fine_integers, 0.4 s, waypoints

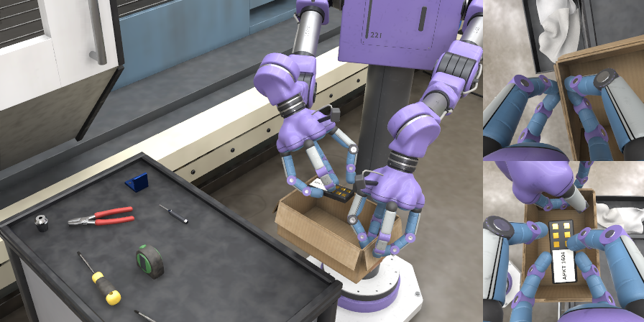R 792 -114 1140, 32 54 -78, 32 -84 -44, 54, tips 0 -45 179, 20 0 171, 8 29 174, -29 -9 175. L 885 -6 1061, 43 -17 -89, -2 -98 18, 13, tips 0 14 174, 13 -9 175, 2 -18 173, -12 7 174. Camera 1859 -53 1950, -79 -20 -58, -24 97 -1
79162,-11438,114042,-25337,-3129,-5526,5447,0,-4465,17891,2017,13,17057,847,2942,17425,-2939,-924,17452,88536,-597,106122,28856,262,6556,1273,0,1415,17446,1264,-935,17512,169,-1818,17251,-1169,727,17425

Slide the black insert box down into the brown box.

80336,-8122,105740,-25369,-3374,-5439,3943,0,-4474,17889,2044,13,17073,-34,1813,16914,-1817,-36,16943,88517,-590,106144,28833,270,6530,0,0,-497,16170,-1939,-35,15010,-35,575,15552,1812,25,15064
